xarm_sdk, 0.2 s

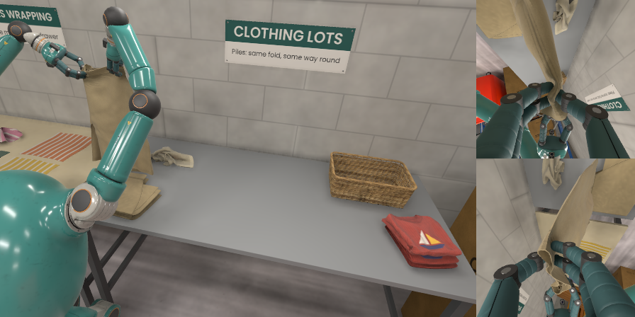R 523 -75 536, 39 41 -83, -90 0 -43, 0, tips 0 -15 145, 12 1 147, -12 0 146. L 523 77 520, 25 -75 -61, 93 0 38, 0, tips 0 5 145, 12 -11 147, -12 -12 146. Base. Camera -439 -762 828, 84 17 -52, 22 -97 4
right.set_servo_cartesian([523.2, -74.7, 536.5, -152.8, 21.6, -79.5])
right.set_gripper_position(0)
right.move_thumb(0.0, -15.3, 145.5)
right.move_index(11.5, 1.0, 146.6)
right.move_middle(-11.5, -0.3, 146.2)
left.set_servo_cartesian([523.0, 77.1, 519.6, 148.0, 44.3, 66.7])
left.set_gripper_position(0)
left.move_thumb(0.0, 5.1, 145.0)
left.move_index(11.5, -10.6, 147.1)
left.move_middle(-11.5, -11.5, 146.1)
base.move(0.0, 0.0, 0.0)

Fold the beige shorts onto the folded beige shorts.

right.set_servo_cartesian([537.0, -75.9, 535.6, -150.8, 20.3, -79.3])
right.move_thumb(0.0, 11.8, 130.9)
right.move_index(11.5, -19.7, 134.4)
right.move_middle(-11.5, -20.2, 134.6)
left.set_servo_cartesian([537.2, 76.4, 513.9, 144.9, 45.4, 63.5])
left.move_thumb(0.0, -20.1, 129.3)
left.move_index(11.5, 11.7, 136.3)
left.move_middle(-11.5, 8.5, 136.8)
base.move(0.1, -0.1, 0.0)
